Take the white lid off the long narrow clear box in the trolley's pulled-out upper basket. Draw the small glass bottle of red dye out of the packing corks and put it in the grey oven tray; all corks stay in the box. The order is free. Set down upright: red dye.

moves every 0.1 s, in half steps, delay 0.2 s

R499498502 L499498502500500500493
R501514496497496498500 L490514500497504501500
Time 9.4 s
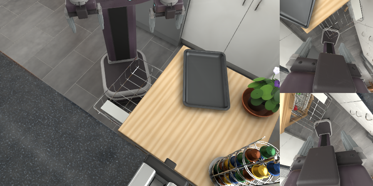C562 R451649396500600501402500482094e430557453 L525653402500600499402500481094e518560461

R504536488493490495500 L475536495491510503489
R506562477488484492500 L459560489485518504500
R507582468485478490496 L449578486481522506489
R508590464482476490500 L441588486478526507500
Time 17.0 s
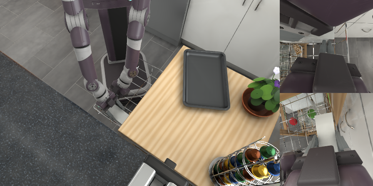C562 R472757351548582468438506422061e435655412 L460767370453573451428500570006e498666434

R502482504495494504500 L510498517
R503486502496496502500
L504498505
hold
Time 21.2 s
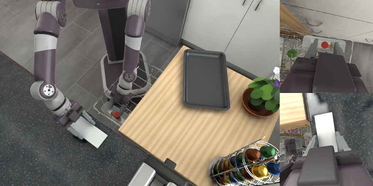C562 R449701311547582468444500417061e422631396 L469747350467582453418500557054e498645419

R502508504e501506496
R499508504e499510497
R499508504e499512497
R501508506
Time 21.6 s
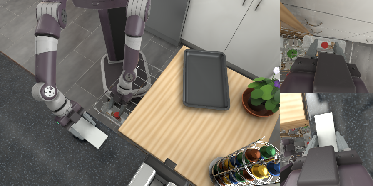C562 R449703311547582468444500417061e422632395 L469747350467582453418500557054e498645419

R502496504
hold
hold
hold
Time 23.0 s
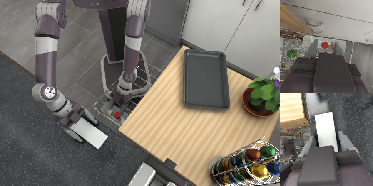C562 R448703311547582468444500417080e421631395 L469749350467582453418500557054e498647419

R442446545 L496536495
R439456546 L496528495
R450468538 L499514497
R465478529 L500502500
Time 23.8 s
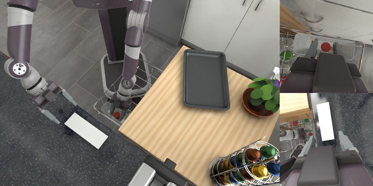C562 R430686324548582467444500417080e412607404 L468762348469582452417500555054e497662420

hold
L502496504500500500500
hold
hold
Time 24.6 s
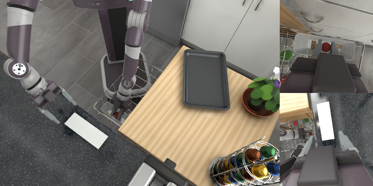C562 R430687324547582468444500417080e412607404 L468762348469582452416500555030e497662420

L501408506
L501394506
L501390506
L501388506500496500500
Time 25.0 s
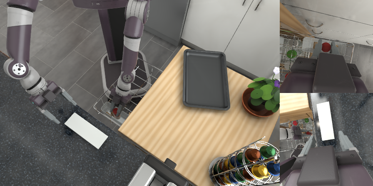C562 R430687324548582468444500417080e412607404 L468746348469582452416500555030e497648419

L501386506500490500500
L498386506503482499500
L498386506503476499500
L498388506500474500500
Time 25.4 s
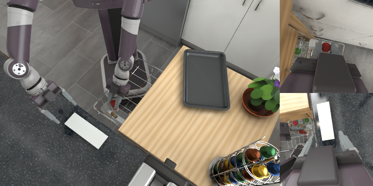C562 R430686324548582468444500417080e412607404 L468721348471582450413500550030e497625421

L498390506500474500500
L498396506500476500500
R501498503 L501406506500478500500
L514412512500476500500
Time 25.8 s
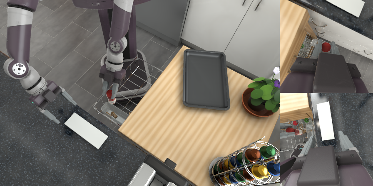C562 R430686324548582468444500417080e412607404 L467697349481582446406500533030e493602425

L534412521501472498500
L562428530503472499500
L588462538503474499500
L605486541501478498500
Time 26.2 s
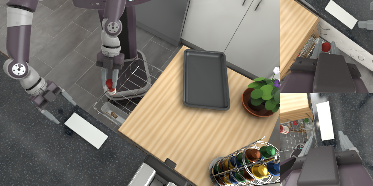C562 R430687324548582468444500417080e412607404 L472678351492581442401500514030e493585431

L611498540500480500500
L611502543500478500500e547480516
L610502544501478498500e544482513
L610502544501480498500e547484513
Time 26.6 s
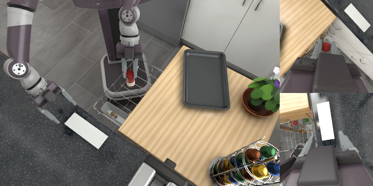C562 R430687324548582468444500417080e412607404 L494675359500582442400499498030e502577437

L613504544500480500500e549486514
L611502543500480500500
L611502543500480500500
L610502544501480498500
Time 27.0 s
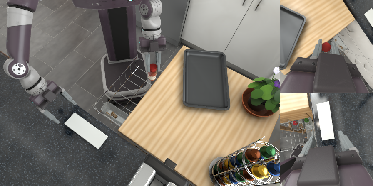C562 R430687324548582468444500417080e412607404 L517675368509582443401499484030e512572441

L610502544501480498500
L610502544500478500500
L611502543498478499500
L611502543499480497500
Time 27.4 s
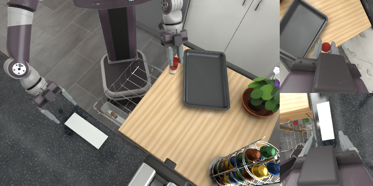C562 R430686324548582468444500417080e412607404 L540676376517582445405499470030e522571446

L611502543501480498500
L605508541500480500500
L595518539500482500500
R501498503 L569530530501488498500
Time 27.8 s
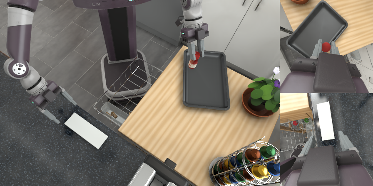C562 R430686324547582468444500417080e412607404 L564676384525582448410499456030e532572450

L535538517
L512532508
L502514504498498499500
hold
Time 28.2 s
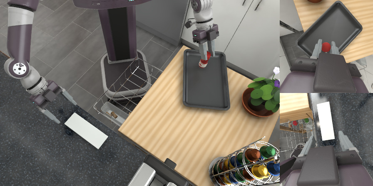C562 R430686324547582468444500417080e412607404 L575684389528582450413500450030e540576449

hold
hold
hold
hold
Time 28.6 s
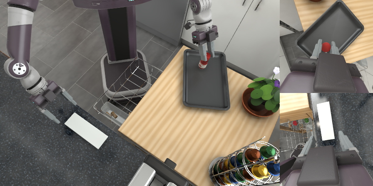C562 R430686324547582468444500417080e412607404 L575685389529582450414500450030e541578448

L500500500
hold
L499498502
L499496502
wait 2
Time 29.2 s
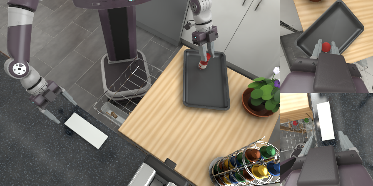C562 R430686324547582468444500417080e412607404 L575685389529582450414500450030e541578448

L501504503
L501508503
L501510503
L499508502
L499510502
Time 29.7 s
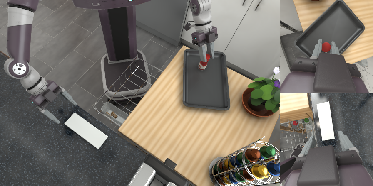C562 R430686324547582468444500417080e412607404 L575686389529582450414500450030e541579447

L501498503
L501498503
hold
hold
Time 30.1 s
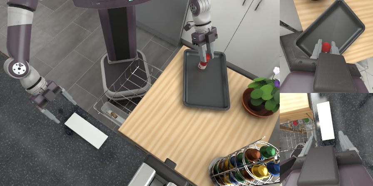C562 R430687324547582468444500417080e412607404 L575686389529582450414500450030e541579447

hold
hold
L499498502500500500532
L499498502
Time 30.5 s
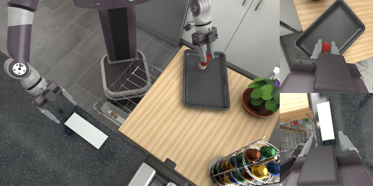C562 R430686324547582468444500417080e412607404 L575687389529582450414500450030e541579447

hold
hold
L496488509
L491472520
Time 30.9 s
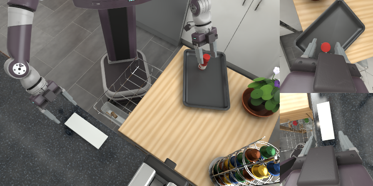C562 R430686324547582468444500417080e412607404 L575687389529582450414500450062e541579447

L481458535
L471450553
L464452567
L459462574
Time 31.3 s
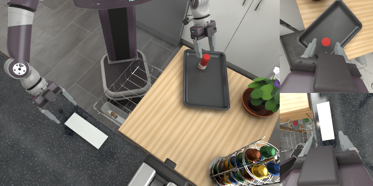C562 R430687324547582468444500417080e412607404 L572680394529582450414500450062e538574452

L462472566
L472480551
L483488532
L493494514
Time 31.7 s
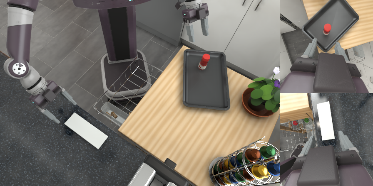C562 R430686324547582468444500417080e412607404 L564672408529581450414500450062e531565465

hold
hold
hold
hold
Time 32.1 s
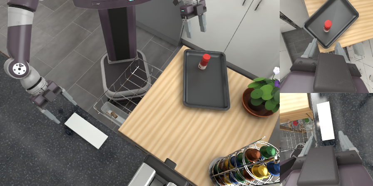C562 R430687324547582468444500417080e412607404 L562671411529582450414500450062e528564469

hold
hold
hold
hold
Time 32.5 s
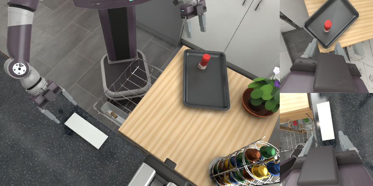C562 R430686324547582468444500417080e412607404 L562671411529582450414500450062e529563469

hold
hold
hold
hold
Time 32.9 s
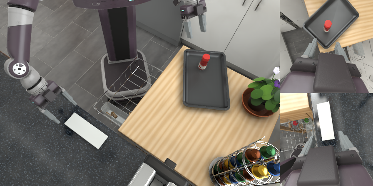C562 R430686324547582468444500417080e412607404 L562671411529582450414500450062e529564469

done
